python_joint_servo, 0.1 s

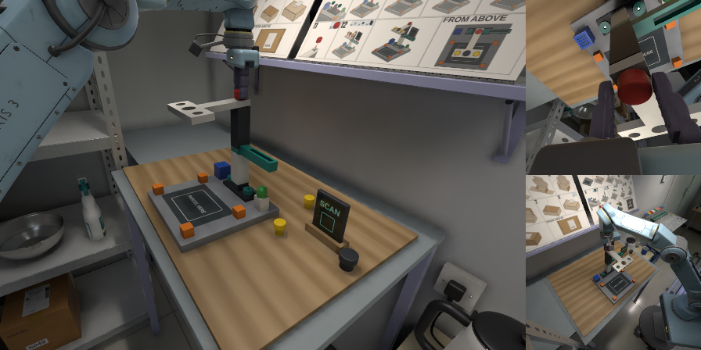R joints 12 40 -6 46 -35 116 -1, 648 -156 296, 0 0 -100, -82 -58 0, 35. Torso joints 466. Camera 43 -358 392, 87 19 -44, 24 -97 5
arm.servo_j([0.214, 0.696, -0.113, 0.799, -0.605, 2.028, -0.018])
arm.gripper.move(0.035)
torso.move(0.466)

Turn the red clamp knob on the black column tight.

arm.servo_j([0.248, 0.662, -0.015, 0.860, -0.646, 1.985, -0.442])
